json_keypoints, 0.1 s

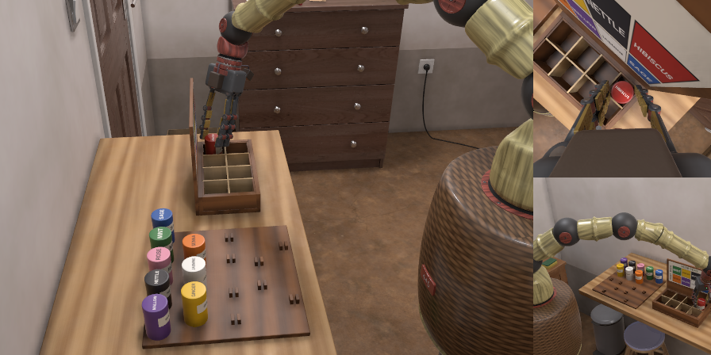R 563 -573 90, 26 23 -94, 68 -74 1, 52. Base. Camera 623 752 809, -12 -83 -54, -99 15 0
{"arm": {"points": [531.7, -600.5, 202.3, 538.5, -546.6, 89.4, 587.3, -599.5, 90.0]}, "base": [0.0, 0.0, 0.000]}

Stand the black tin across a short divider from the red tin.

{"arm": {"points": [529.3, -585.5, 229.7, 536.2, -531.7, 116.7, 585.0, -584.7, 117.5]}, "base": [0.0, -0.1, 0.000]}
